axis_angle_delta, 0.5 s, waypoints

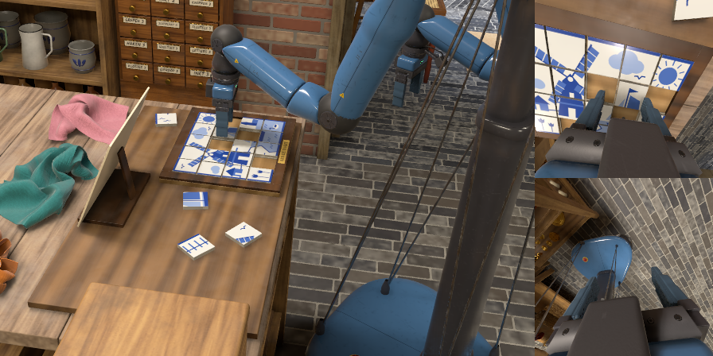R 220 -231 61, 0 0 -100, 0 -100 0, 94. L 500 224 65, 0 0 -100, 48 -88 0, 66. Base. Camera -466 1496 983, 45 -70 -56, -82 -57 5

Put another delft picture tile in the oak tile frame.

right position: 0.0 0.0 0.0
left position: -8.9 15.3 0.2; rotation: 0.00 0.00 1.00 20.2
base: 0.0 0.0 0.0
